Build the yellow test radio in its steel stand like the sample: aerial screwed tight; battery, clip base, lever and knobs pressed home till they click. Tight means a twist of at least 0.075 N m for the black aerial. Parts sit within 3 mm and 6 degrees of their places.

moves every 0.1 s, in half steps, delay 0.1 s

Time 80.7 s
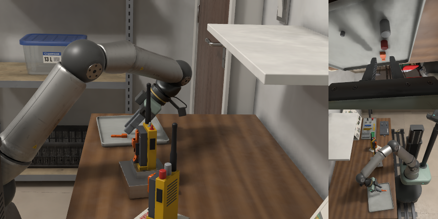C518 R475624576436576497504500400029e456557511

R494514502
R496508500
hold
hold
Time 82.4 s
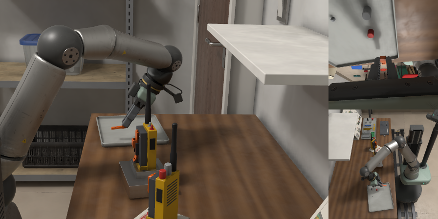C518 R475615567451587497507501400013e443548507

R494462411503492450500
R494462409503492450500
R494464409503492450500
R496464410505492448500e324508522
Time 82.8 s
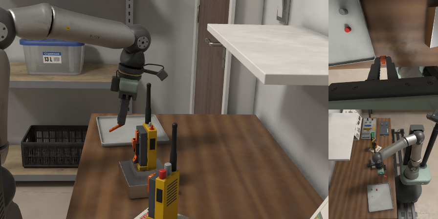C518 R474607547488599499513500401013e408538503

R498464410507492448500e336524525
R500464410507492448500e359534517
R504462410507492450500e377538506
R508462412509494451500
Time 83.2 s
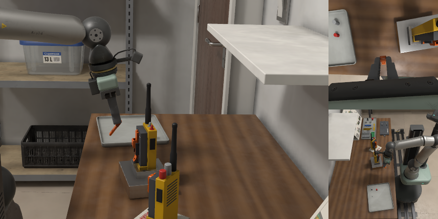C518 R473599527527596506519501402013e372542506

R514464413509494449500
R522464415509492449500
R529464422511494453500
R532472436509496460500e474514468
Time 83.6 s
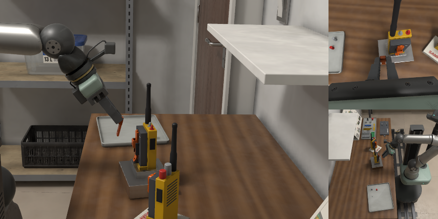C518 R477591508560578516525500403013e353551502

R529482456506496470500e488506473
R524494476505498482500
R517502493
R510506503
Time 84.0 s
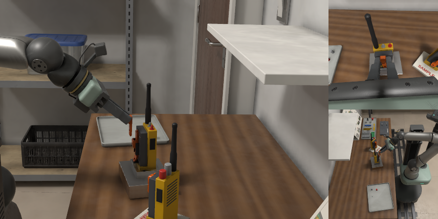C518 R483587500573565521527500404013e350552496

R506504500
R504502500
hold
hold
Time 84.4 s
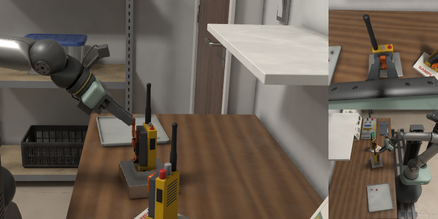C518 R484588500573565521527500404013e351551495

hold
R504502500500500498500
R506504502
R504506502
R502506500
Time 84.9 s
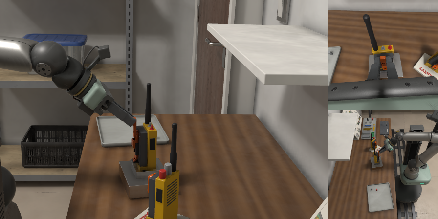C518 R485589500574564521527500404013e351551495

R500508500
R500510500
R500512500
R500514500
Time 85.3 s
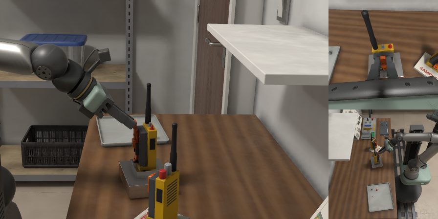C518 R485590500574564521527500404013e352551495

hold
R500502500
hold
hold
R500508500
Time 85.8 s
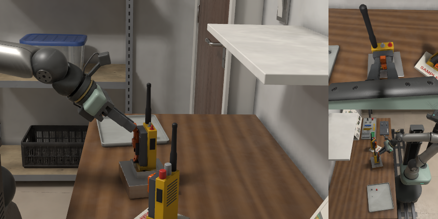C518 R485592500574564521527500404013e352551494

R500516500
R500520500
R500520500
R500518500498500502500
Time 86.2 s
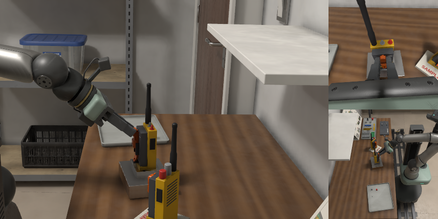C518 R485596500574564521527500404013e352551493

R500516500
R500516500500500504500
R498520500500500506500
hold
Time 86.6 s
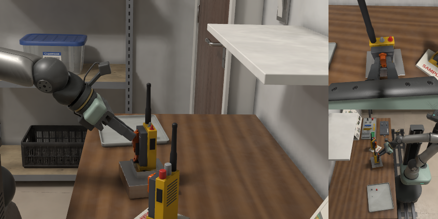C518 R485598500574565520527500404013e352551493

hold
R502514500500500504500
R502508500
R502502502500500502500
R502496502
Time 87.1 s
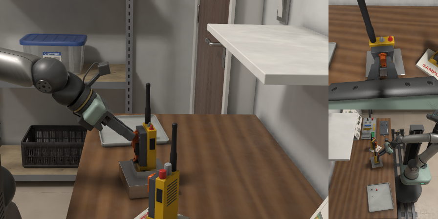C518 R485598500574565520527500404013e352551493

R502494500500500500500
hold
hold
hold
R500500500
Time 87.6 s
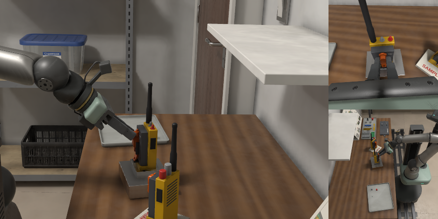C518 R485597500573565520527500404013e352551493

R500502500500500498513
R500502500
hold
hold
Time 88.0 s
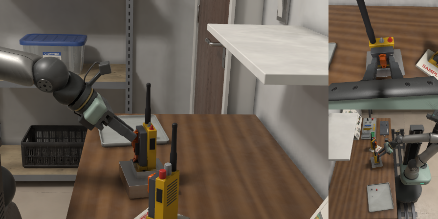C518 R485597500574564520527499404026e352551493

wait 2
R490492497
R480486499
R471488514500496504500
R468498534497488510500e481512509
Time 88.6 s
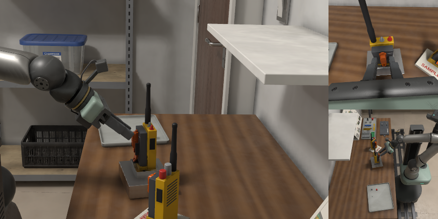C518 R484596500574564520527499404026e350552493

R470512564495480516500e498502504
R480524591493474520500e518488495
R497534606491472521500e547470491
R513540609491472521503e573458495
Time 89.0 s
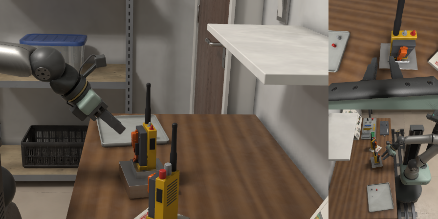C518 R477598513563572527540499408026e349553494

R525542608491474519500e594452502
R535542607489474517500e608454509
R541540605489474517500e619460516
R545538603489474517500
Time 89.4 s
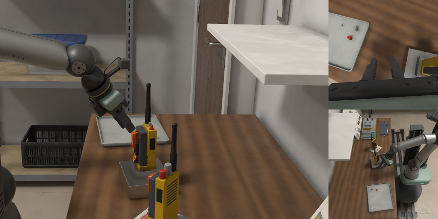C518 R482607537546583531557499418029e369543495

R547536601487474515500
R545534601487474513500
R538528595489476513500
R532524584489478511500
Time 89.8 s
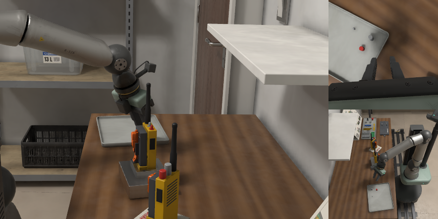C518 R491615560529591529572499431029e398538500

R520518559492484505500
R510512535496490504500
R503506516
R501504508500498500500
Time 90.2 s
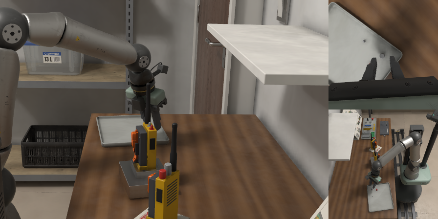C518 R496619573519594526580500441029e415539505

hold
hold
hold
R502512500
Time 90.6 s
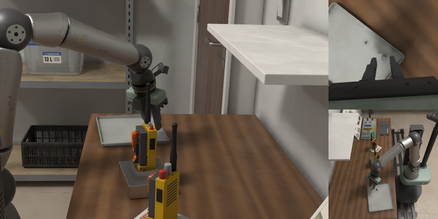C518 R496620574519594527581500441029e416539505

R502522502
R502524502500498500500
R500522502
R502520502
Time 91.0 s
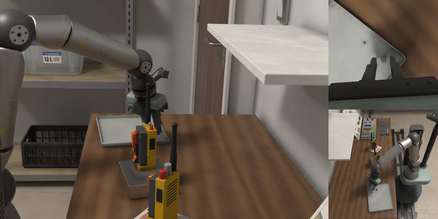C518 R496624575519594527581500442029e417540506

R502516502
hold
hold
R500500500500500500471
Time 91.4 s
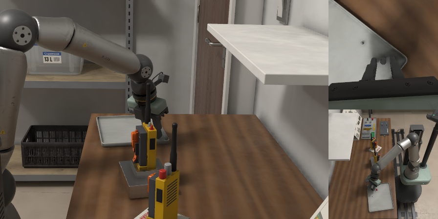C518 R496626575519595527581500442029e419540506

hold
hold
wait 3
R500484500
R498464498
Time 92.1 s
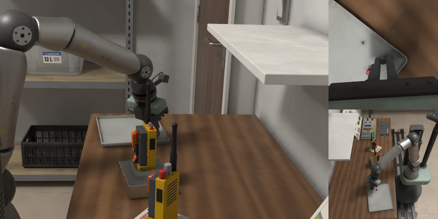C518 R496626575519595527582500442013e419540506

R487442487500492500500
R478428474500484500500
R467414456500476500500
R458410439498470500500
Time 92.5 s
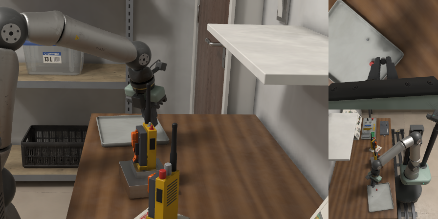C518 R494615572518594528585500447013e412539504

R455416423498470500500
R460424413500470502500
R462430403500470502500e441502490
R465438395500472502500
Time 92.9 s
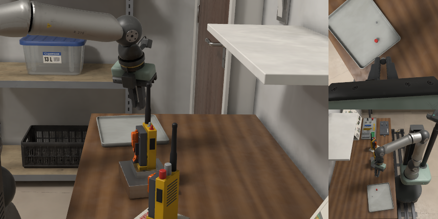C518 R485596556511594531594499467013e396538499

R471448390500474500500
R478456384498472500500
R484464381498472502500
R494474377498474502500
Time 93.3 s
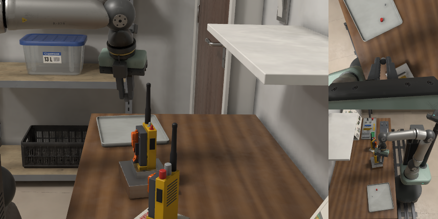C518 R479585535506594533599499485013e387539497

R508484378500474500500
R522494387500474500500
R538506414498474502500
R550514447498476502500
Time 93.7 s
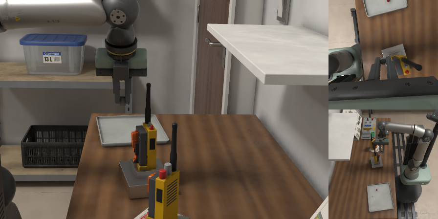C518 R480580506498594534600499508013e391538495

R559520482498478500500
R562520506498482500500
R543518515500488500500
R521516511
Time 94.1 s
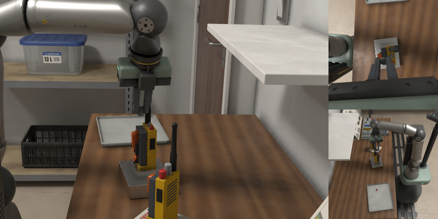C518 R491583501492595531597500525013e407538496

R507510509500498498500
R506506506
R502504502
hold
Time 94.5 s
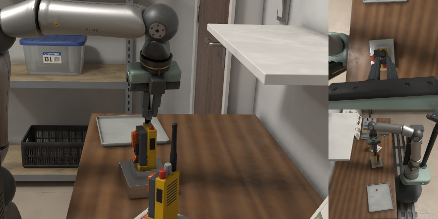C518 R495585503491595531596500528013e410538496

hold
hold
R502502500
R502506500
R502506500
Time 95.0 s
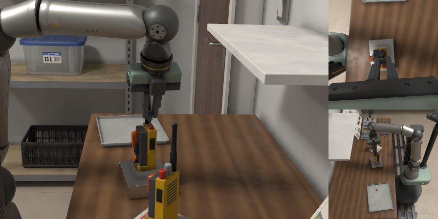C518 R495586503491595531596500528013e410538496

R500506500
R500508500
R500508500
R500510500
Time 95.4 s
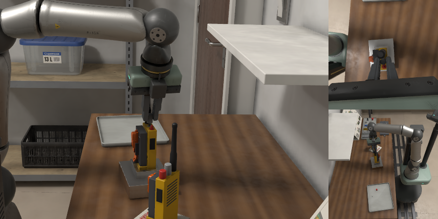C518 R495588503491595531596500528013e410538496

R500514500
R500516498
R500516498498500500500
R500522498
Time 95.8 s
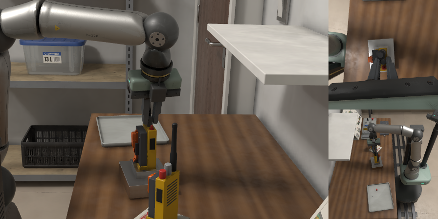C518 R495589503492594532596499528013e410538496

R500526498
R500528498
R500526498
R500520498
R500512500
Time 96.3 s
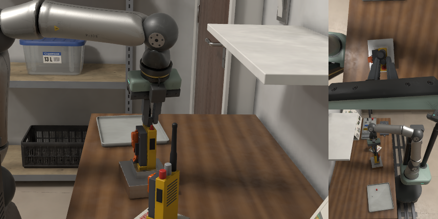C518 R495590503492594532596499528013e410538496

R500502500498500502500
R500496500
R500494500
hold
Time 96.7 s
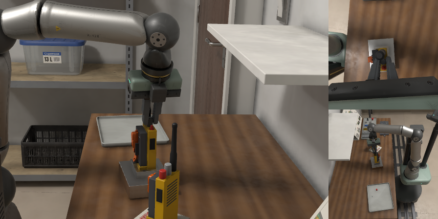C518 R495590503491595531596500528013e411538496

hold
hold
R500500498
R500504498500500500512
hold
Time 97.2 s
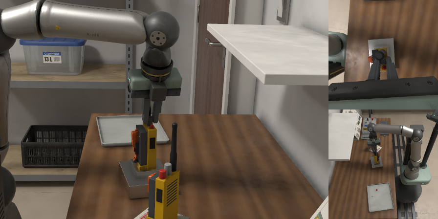C518 R495589503491595531596500528015e410538496

hold
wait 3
R500486496
R501470490
R493458480
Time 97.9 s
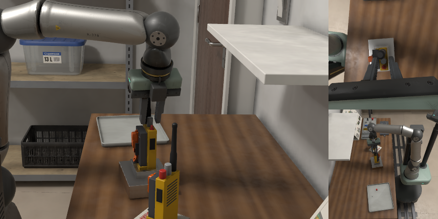C518 R495588502491595531596500528025e411538496

R480454473
R462460473
R445470482
R437484506500502500500
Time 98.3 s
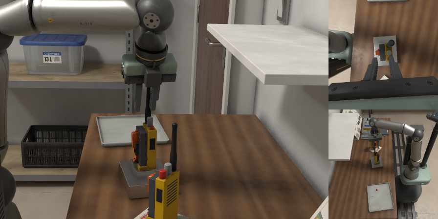C518 R491579497491595531596500528025e408538496

R438498532500502502505e433500506
R444514562e435502510
R452524585500502500500
R465530602
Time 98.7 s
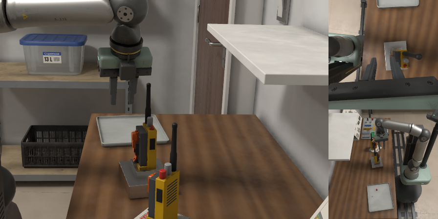C518 R478578504491595531596500527030e394538496

R481536609
R495540610
R503542610
R513546609502502500500
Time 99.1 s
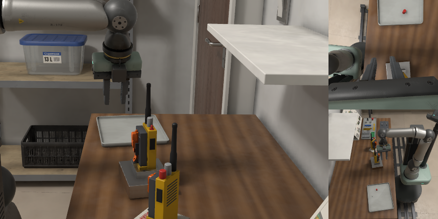C518 R472586527492595531597500526030e388539496

R519550606
R525552602
R531556600500500500500
R536562595
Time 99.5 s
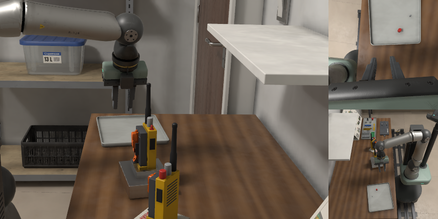C518 R475595548492595531597500525030e397538498

R538566589
R535570575
R530570556
R522554532
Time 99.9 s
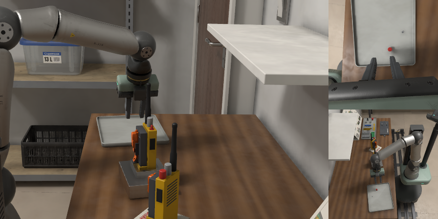C518 R483611570491595531597501525030e413539504

R511534515
R504520504
R502512502
R502504500500502500500
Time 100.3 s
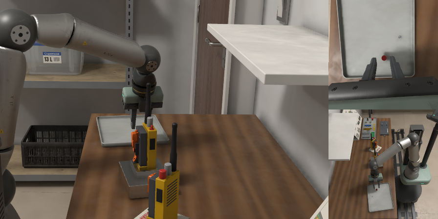C518 R485620574492595531597500525030e419540507

hold
hold
hold
R500510500
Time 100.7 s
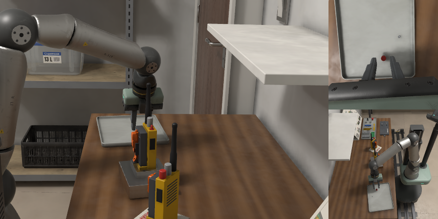C518 R486621574492595531597500525030e419540507

R500520502
R500524502
R500522502e510502497
R500518502
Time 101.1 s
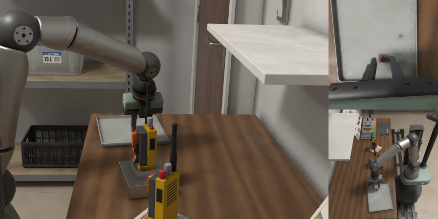C518 R486625575492595531597500525030e420540507

R502514500
R500508500
R500504500
hold
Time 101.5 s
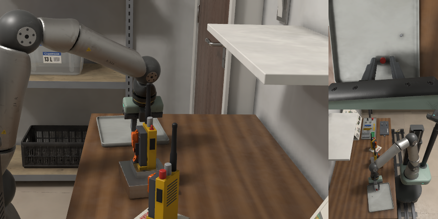C518 R486627575492595531597500525030e421541507

R500500500500500500470
hold
hold
hold
hold
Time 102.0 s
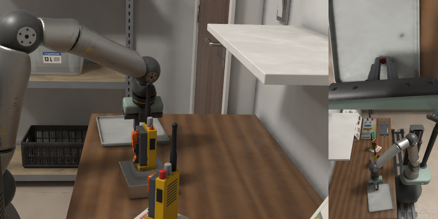C518 R486627575492595531597500525013e421541507

hold
R500484500
R498466498
R489446483
R480432467
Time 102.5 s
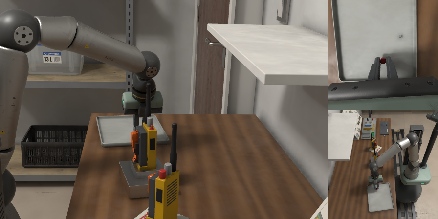C518 R485622574492595531597500525013e420540506

R470420446
R463418429
R464422415500498500500
R466428410
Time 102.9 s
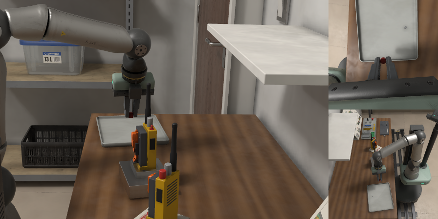C518 R479605561492595532597500525013e406538501

R471432402
R477438396
R485444393e460504495
R491450389e474502500
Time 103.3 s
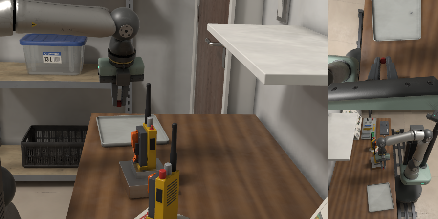C518 R473590539492594532597499525013e391538497

R502456384e492500499
R514464383
R530474386
R545484393498498502500
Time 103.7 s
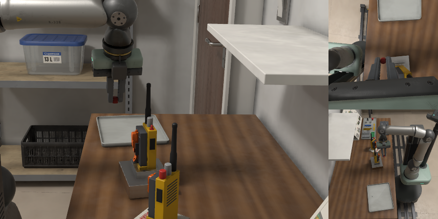C518 R474581514492594532597500525013e388538496

R560498412
R570512437500498500500
R572522469
R569526491
